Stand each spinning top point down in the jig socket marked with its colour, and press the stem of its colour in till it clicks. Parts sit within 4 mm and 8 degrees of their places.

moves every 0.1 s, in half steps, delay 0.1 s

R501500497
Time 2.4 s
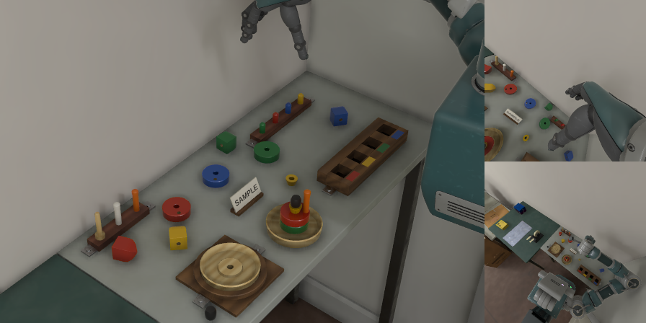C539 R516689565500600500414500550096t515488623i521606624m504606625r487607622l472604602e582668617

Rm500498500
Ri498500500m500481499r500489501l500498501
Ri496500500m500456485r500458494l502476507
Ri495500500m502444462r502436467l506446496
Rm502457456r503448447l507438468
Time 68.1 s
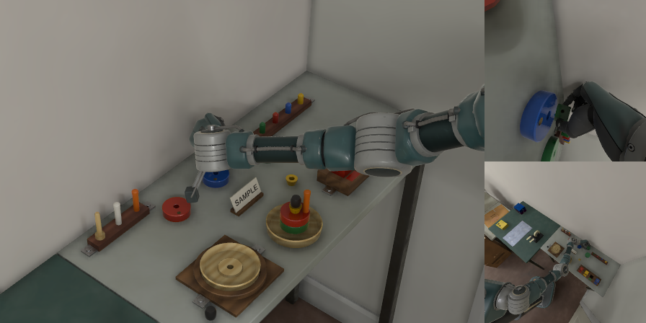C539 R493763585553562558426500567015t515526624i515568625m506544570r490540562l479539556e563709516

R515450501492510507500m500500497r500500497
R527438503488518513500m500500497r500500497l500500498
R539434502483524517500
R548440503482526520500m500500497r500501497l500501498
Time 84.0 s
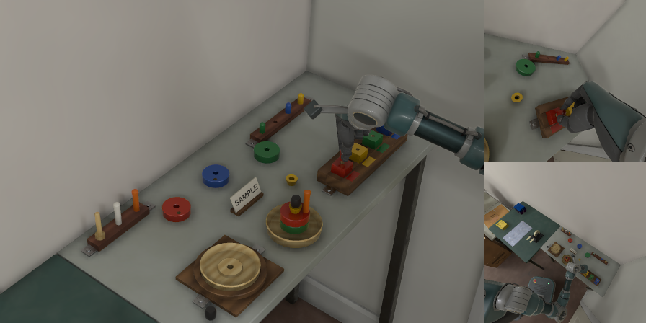C539 R553751564500600500492500600002t515535625i516559626m507544569r490541561l478540555e632720511

R501510497t502505499i500496499m500500499r500500499
R501508497
hold
hold
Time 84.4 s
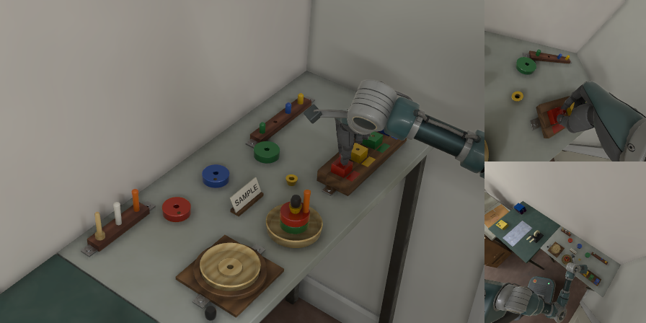C539 R553753564500600500492500600002t517535625i516560626m507544568r490541561l478540555e632721510

R499500498
hold
Rt499504499
hold
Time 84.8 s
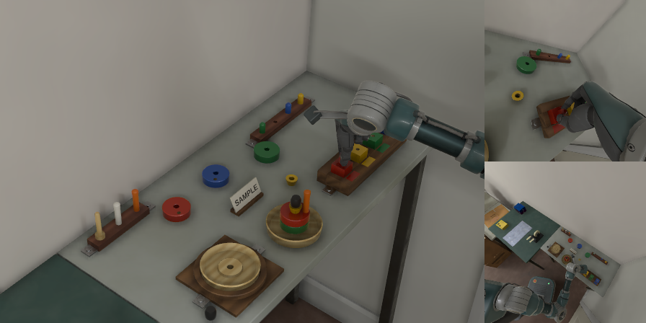C539 R553753564500600500492500600002t517535625i516560626m507544568r490541560l478540555e632721510

hold
hold
hold
hold
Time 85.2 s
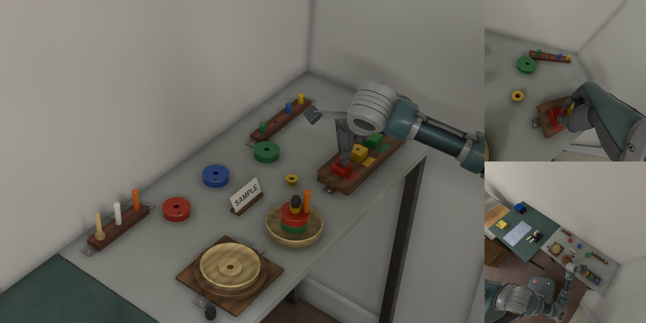C539 R553753564500600500492500600002t516535625i516560626m507544568r490541560l478540555e632721510

Rt500504499
Rt500501500i500498500
Rt500499500i500501500
Rt500499500
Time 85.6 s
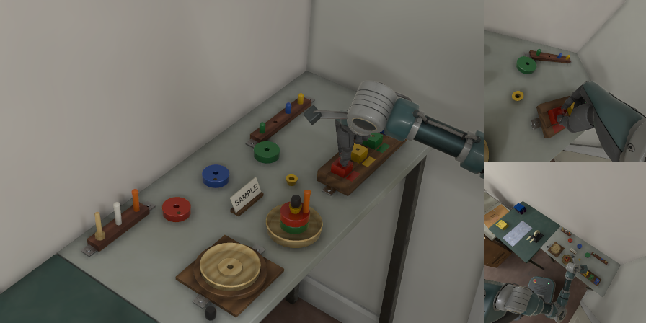C539 R553753564500600500492500600003t516534625i515560626m507544568r490541560l478540555e632721510

Rt500498500i500502500
Rt500498500i499503500
Rt500495500i499505500
Rt500493500i500506500m500500502r500500502l500500502
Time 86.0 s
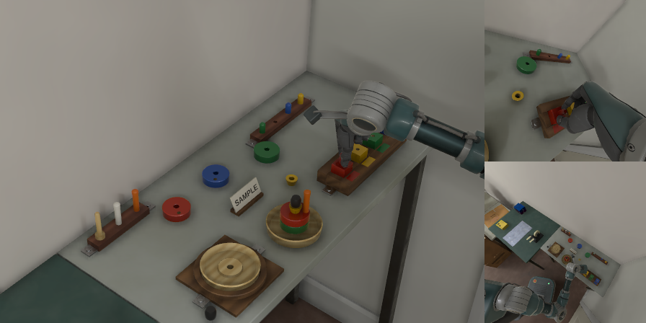C539 R553753564500600500492500600008t516531625i515564626m507544568r490541560l478540555e632721510

Rm500499503r500499504l501499503
Rt499497500m499500505r500499504
Rm499499503r500500502l501499503
Rm500500502r500500502
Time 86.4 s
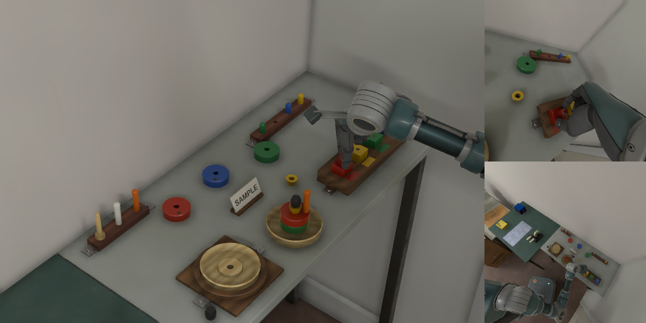C539 R553753564500600500492500600014t515526625i516568626m506543573r490540565l479539559e632721510

Rm500500502l500500501
hold
R501498497
R501482497
R499462498e498490518
R494458513
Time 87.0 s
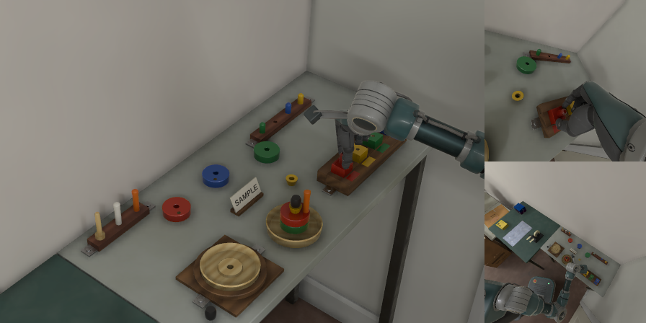C539 R553751564500600500492500600014t515526625i516568626m506543574r490540566l479539559e632720511

R490470534
R481482563
R475490585
R472494599
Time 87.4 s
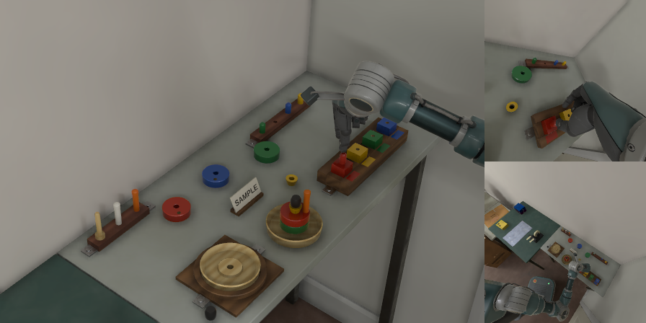C539 R550746576501600500492500600014t515526625i516568626m506543574r490540566l479539559e626717518

R471496603e453470550
R472496605
R473498607
R473502607
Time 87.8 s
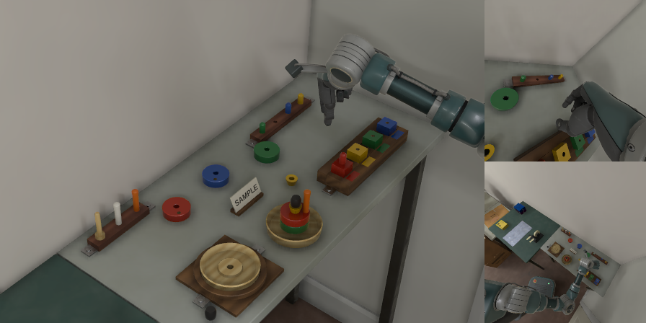C539 R544745595501600499492501600014t515526625i516568626m506543574r490540566l479539559e615711529

R470508606
R471520603
R474532600
R482538582
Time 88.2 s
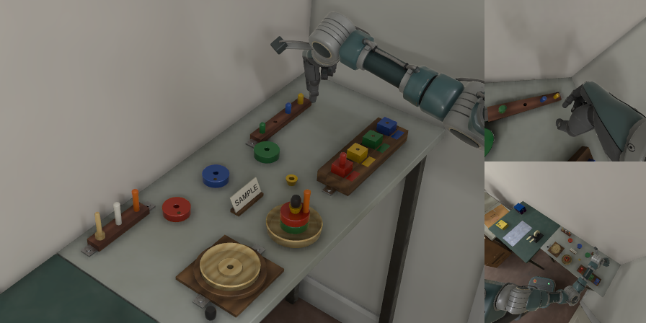C539 R538749617501600499492501600014t515526625i516568626m506543574r490540566l479539559e599703536

R487538561
R493536531
R497534508
R500530496
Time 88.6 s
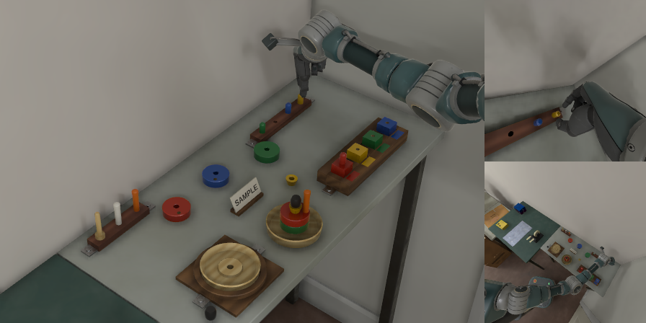C539 R535756629500600499492501600014t515526625i516568626m506543574r490540566l479539559e587698537

R502526495
R503516497
hold
R502500495
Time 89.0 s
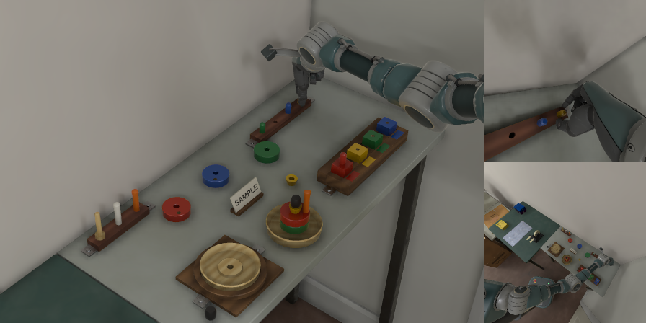C539 R535761629500600500492500600014t515526625i516568626m506543574r490540566l479539559e586698537

hold
hold
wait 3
R504496494
hold
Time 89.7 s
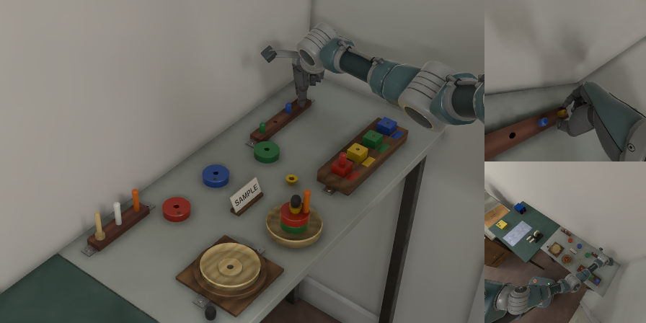C539 R535762629500600500492500600014t515526625i516568626m506543574r490540566l479539559e586698537

R504494494
hold
hold
Rt500504499i499496499
Rt500507499i500493499
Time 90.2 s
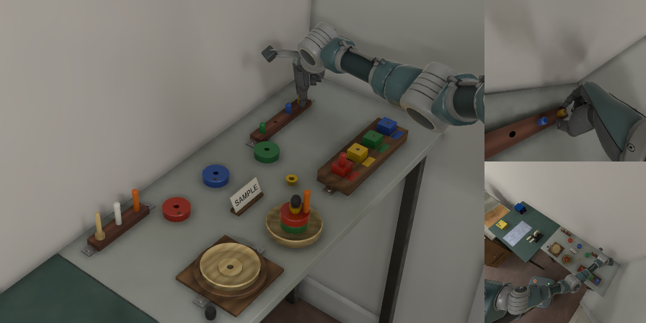C539 R535761628500600500492500600014t515527625i515567626m506543574r490540566l479539559e586698537

hold
Rt500504500i500495500
Rt500503500i500496500
Rt500503500i500496500
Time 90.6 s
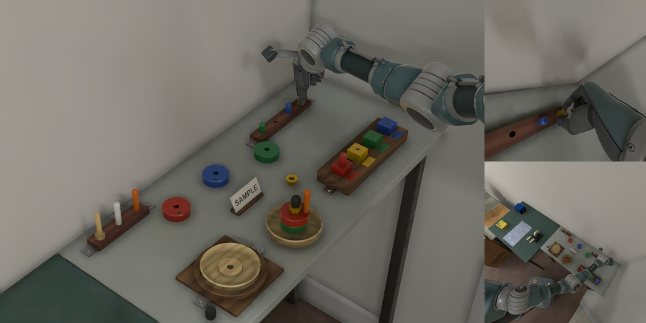C539 R535761628500600500492500600004t515533624i515561625m506543574r490540566l479539559e586698537

Rt500504500i501495500
Rt500501500i500498500
Rt501503499i501496499m500500498r500500498l500500498
R503492497t500503499m500500497r500500497
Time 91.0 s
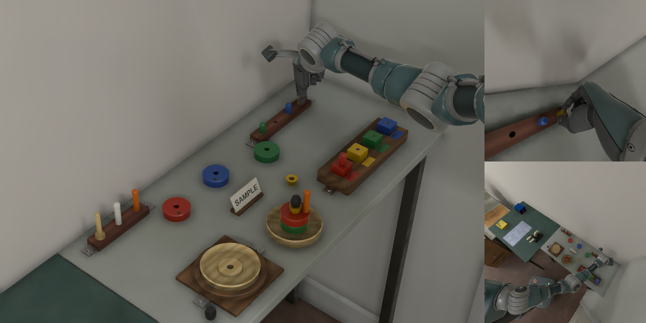C539 R535761629500600500492500600002t515534624i516559626m506543573r490540565l479539559e586698537

R503482497t500506498i501494498m500500497l500500497
R505468496t500506499m500500497r500500498
R504456494m500500497r500501498l500501498
R510444481
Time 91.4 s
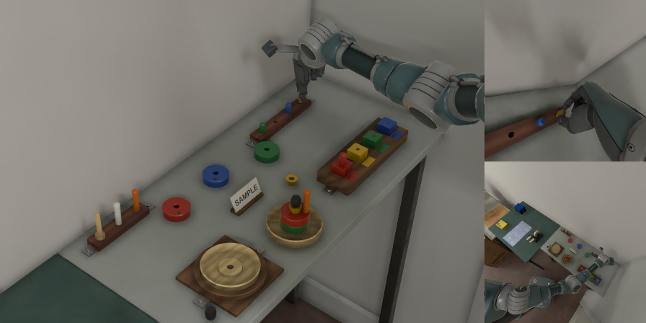C539 R535756628500600500492500600002t515534625i516558626m506543570r491540562l479539556e589698537

R518436463
R529444435
R538456415
R544476402
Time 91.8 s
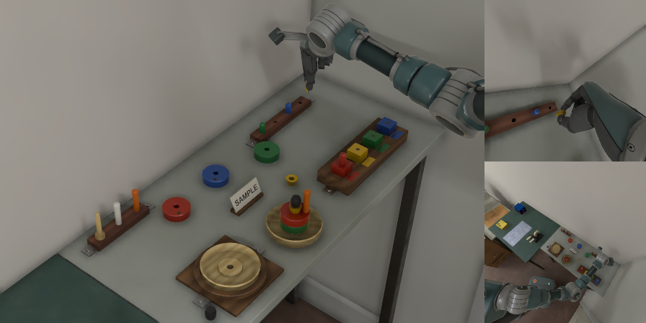C539 R542744615500600501492499600002t515534625i516559626m506543569r491541561l478540555e605703535

R546488397
R547498394e581532460
R550500395e577528455
R548502398e569526452
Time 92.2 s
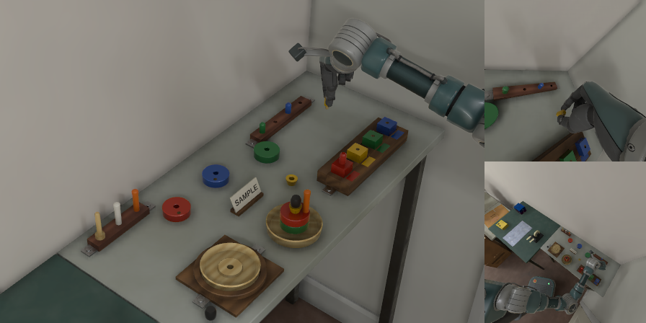C539 R550744597500600501492499600002t515534625i516559626m506543569r491541561l478540555e622710527

R546504403e562524450
R536506422
R527508442
R515506466
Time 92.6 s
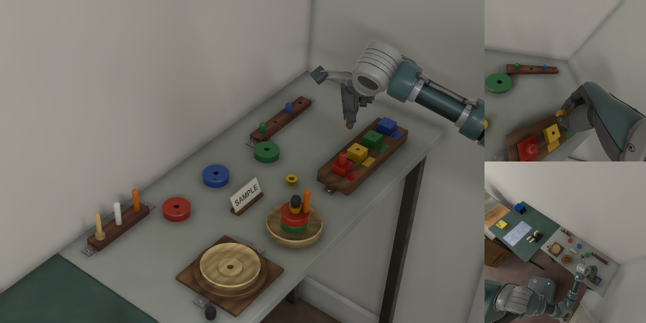C539 R558744581500600501492499600002t515534625i516559626m506543569r491541561l478540555e633715518

R509504484
R502502493
hold
hold
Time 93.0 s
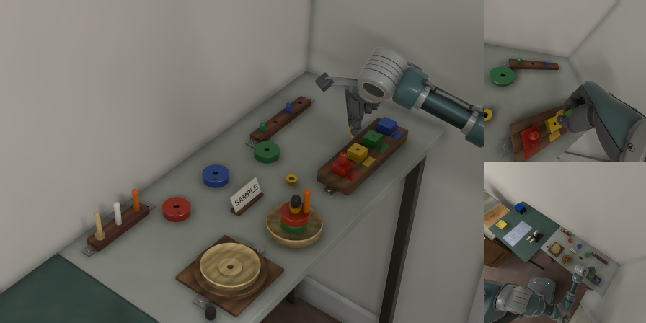C539 R559745579500600500492500600002t515534625i516559626m506543569r491541561l478540555e634715517

hold
hold
hold
R500500500t502506498m500500499r499500499
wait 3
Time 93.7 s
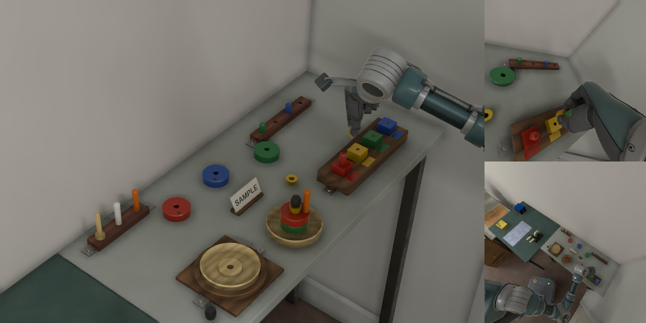C539 R558745579500600500492500600002t516535624i516559626m506543568r490541561l478540555e633715517

R511504489
R519510482
R521514481
R514514486
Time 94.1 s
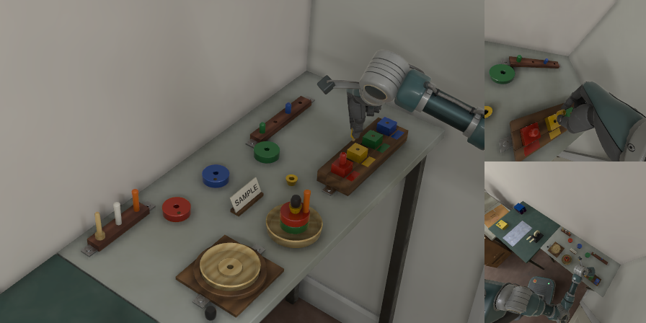C539 R561747577500600500492500600002t516535624i516559626m506543568r490541561l478540555e636716514

R508514493
R503512497
R499512498
R499512498
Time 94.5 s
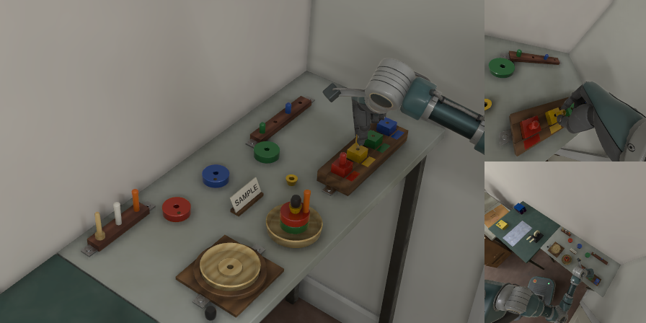C539 R562750576500600500492500600002t516535624i516559626m506543568r490541561l478540555e637717512

R501512497t500505499
R501512497
R501510497
R501506497
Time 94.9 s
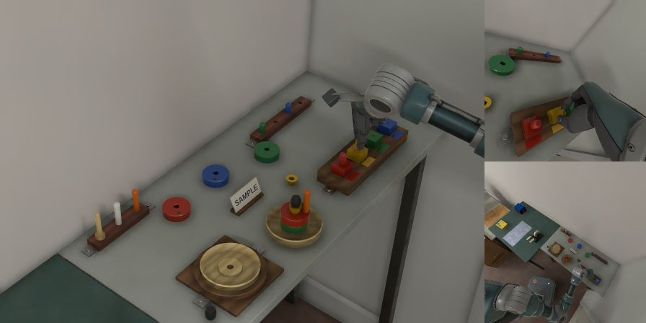C539 R562753576500600500492500600002t516534625i516559626m506543568r490541561l478540555e637717511

R501504497
hold
hold
Rt500504499i500497499
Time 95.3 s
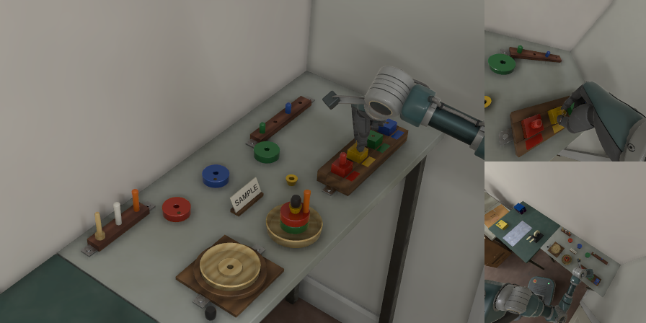C539 R562753576500600500492500600002t516534625i516559626m506543568r490541561l478540555e637717511

Rt500501500i500499500
Rt500499500i500501500
Rt500499500i500501500
Rt500498500i500502500
Rt500498500i500503500
Rt500495500i499506500m500500501r500500501l500500501
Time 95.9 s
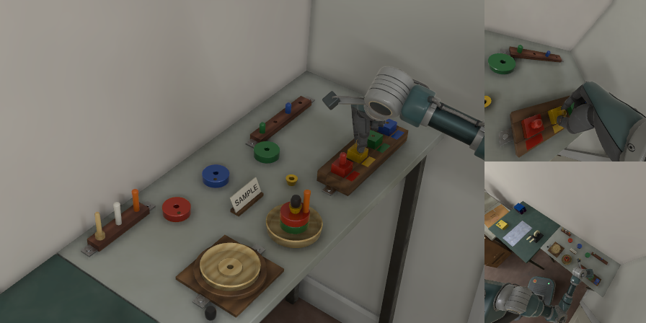C539 R562753576500600500492500600005t515532625i516561626m506543568r490541561l478540555e637717511

Rt500494500i499507500m500500502r500500502l500500502
Rm500500504
Rm500499503r500500502
Rm500500502r500500502l500500501
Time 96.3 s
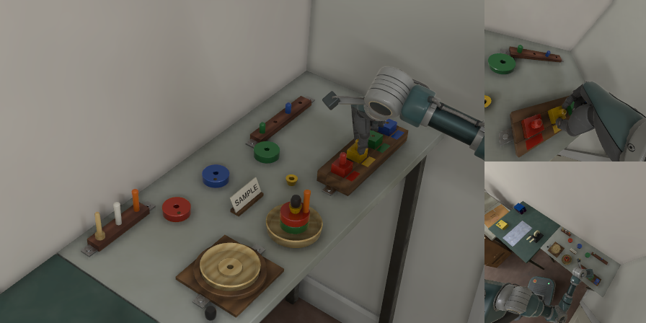C539 R562753576500600500492500600014t515526625i515567626m506543571r490541563l478540557e637717511

Rm500500502r500500502
R500496500r500500502l501500501
R499478498r500500502
R496460500e498488518
R481458505l500499501e485488527
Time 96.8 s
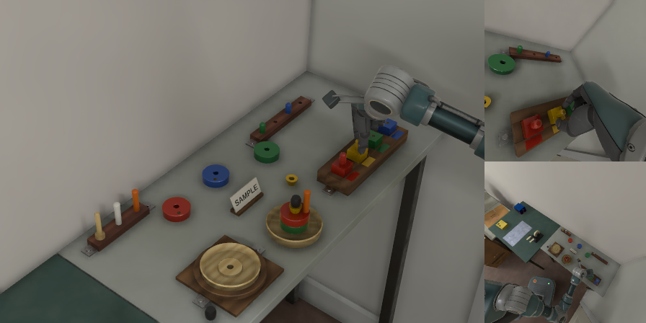C539 R562749576500600500492500600015t515526625i515568626m506543573r490541566l479540558e637716513

R463472516e466492534
R436486529e439494543
R417492541e422492549
R404496546e409488548
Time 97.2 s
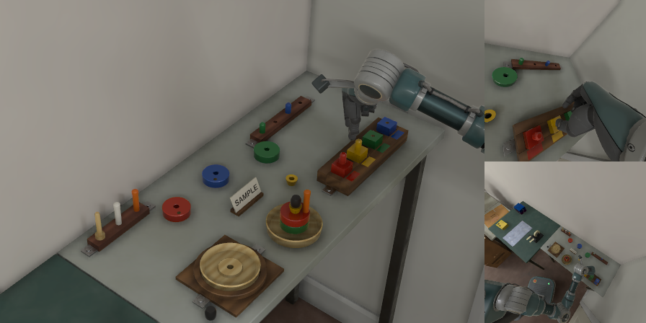C539 R550745582500600500492500600015t515526625i515568626m506543573r490541566l478539559e626715521

R403498548e403486542
R401502549501500502500e400484534
R403510548
R406524545
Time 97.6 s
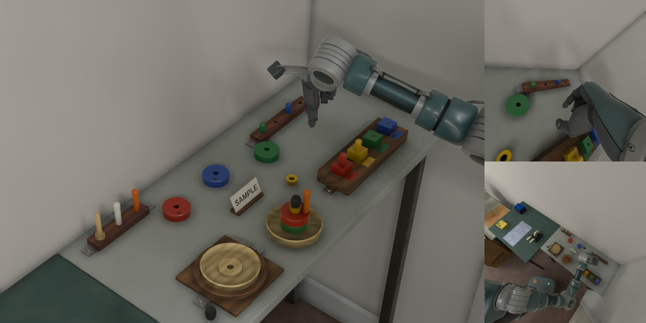C539 R529746592500600500492500600015t515526625i515568626m506543573r490541566l478539559e605712529

R413534542
R429538534
R448538522
R473538508
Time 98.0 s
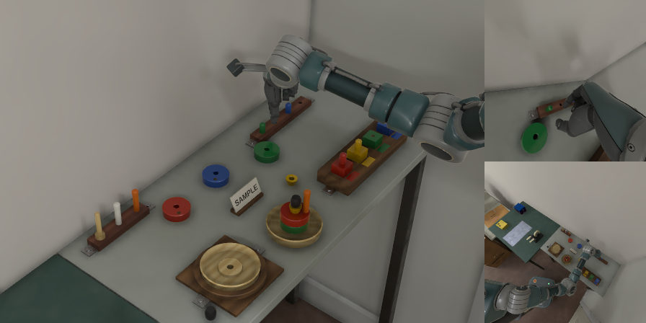C539 R514754600500600499492501600015t515526625i515568626m506543573r490541566l478539559e587708529

R492536501
R501530497
R503524497
R503516497
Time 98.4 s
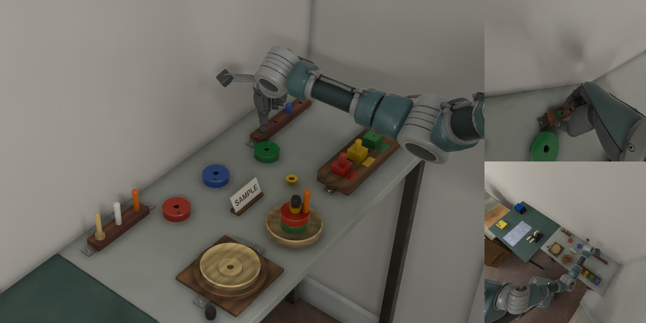C539 R513760601500600500492500600015t515526625i515568626m506543573r490541566l478539559e585709528

hold
R501500497
R501498497
hold
hold
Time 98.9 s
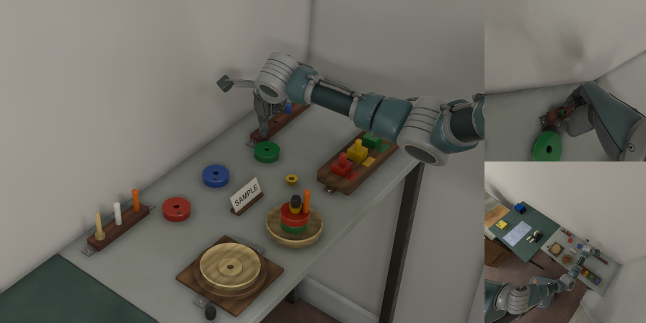C539 R513761600500600500492500600015t515526625i515568626m506543573r490541566l478539559e585710527

hold
hold
R503498497
hold
R503496497
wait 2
Rt500505500i500496500
Rt500507500i501494500
hold
